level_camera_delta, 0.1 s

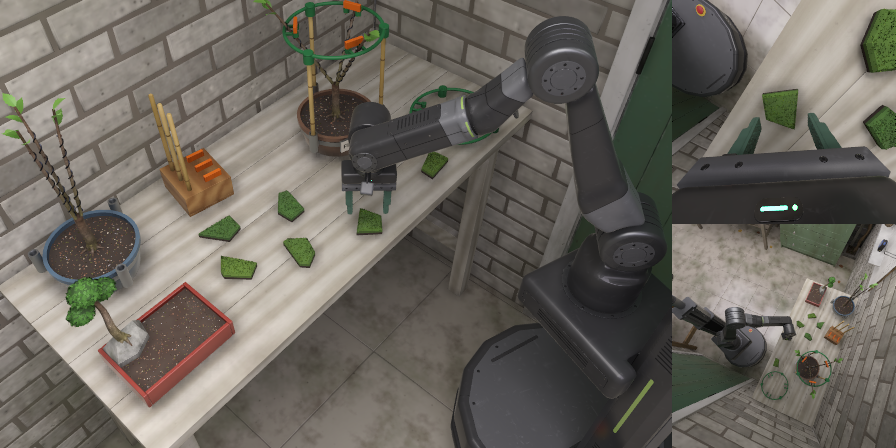R 48 1009 931, 0 100 0, -100 0 -1, 66. Base. Camera 1062, -2 75 66, 100 2 0

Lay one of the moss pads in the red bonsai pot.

R503506499500501500500
